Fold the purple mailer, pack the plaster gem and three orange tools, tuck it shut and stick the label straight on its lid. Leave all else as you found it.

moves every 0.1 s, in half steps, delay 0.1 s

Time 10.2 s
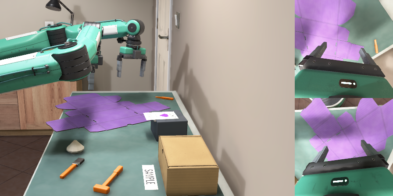C517 R443594605490599508485491599110e445552508 L483595645491599494582511556110e398554668

R451498525510534527500e501506496
R446494527509538533500e501506496
R441492530508542537500e501506496
R440486532507546541500e502506494
R437480533503550546500e502506494
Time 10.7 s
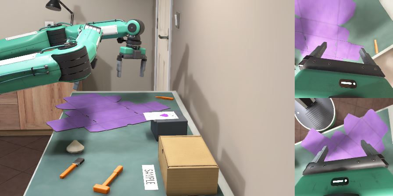C517 R429594612468592523522484596110e445552507 L483595645491599494582511556110e398554668

R437476535500554553500e502508494
R439470535496556558500e502510494
R442460537492560563500e501506490
R447454536488560568500e502508488
R453450536482562574500e503510492
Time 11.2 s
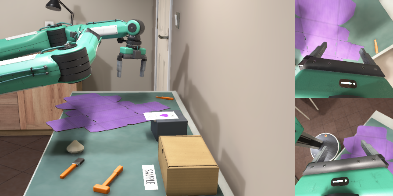C517 R414586621443570543568511572110e446552505 L483595645491599494582511556110e398554668

R462448540477562581500e503512492
R473446539472562585500e502510494
R486444540467562592500e501508490
R499444540463562597500
R512448538460560600500
